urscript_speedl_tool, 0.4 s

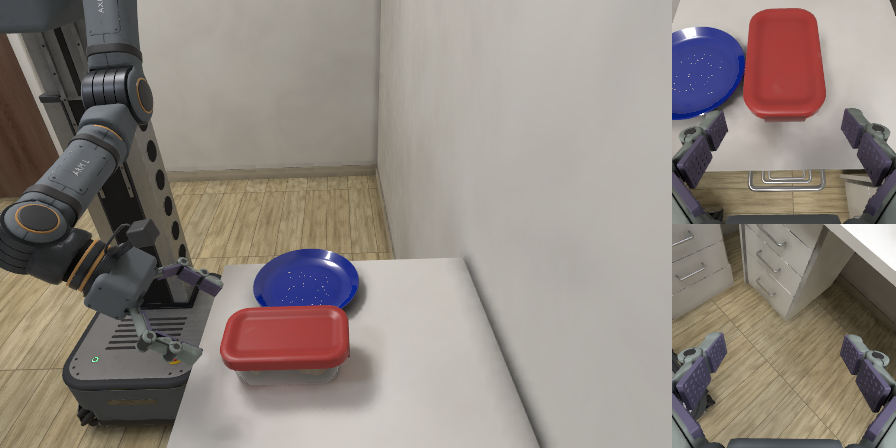R -881 390 487, 48 63 -61, -69 -16 -71, 106. L -180 418 396, 78 63 1, 1 0 -100, 106. Camera 509, -2 56 83, 100 3 0

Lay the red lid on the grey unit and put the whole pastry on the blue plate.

speedl(in_tool([-0.040, -0.010, 0.036, 0.00, 0.00, 0.00]), a=5) # right
rq_move(0) # right
speedl(in_tool([-0.042, -0.002, 0.034, 0.00, 0.00, 0.00]), a=5) # left
rq_move(0) # left
